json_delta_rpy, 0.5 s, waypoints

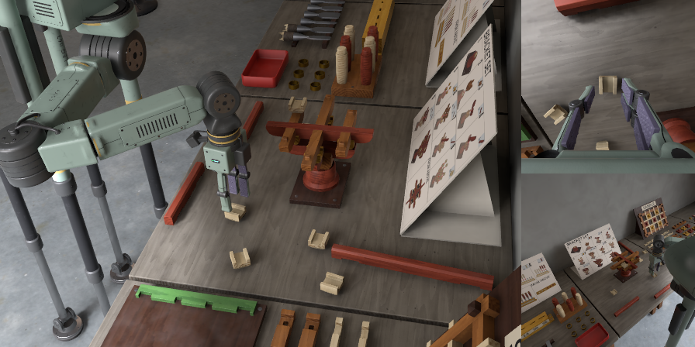R 564 -77 61, -1 1 -100, -10 99 1, 44. Base. Camera 1242 -910 939, -46 64 -61, 84 53 -8

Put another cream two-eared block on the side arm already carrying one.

{"arm": {"position": {"x": 0.9, "y": 0.4, "z": -38.9}, "rotation": {"roll": -0.1, "pitch": 0.0, "yaw": -0.1}}}
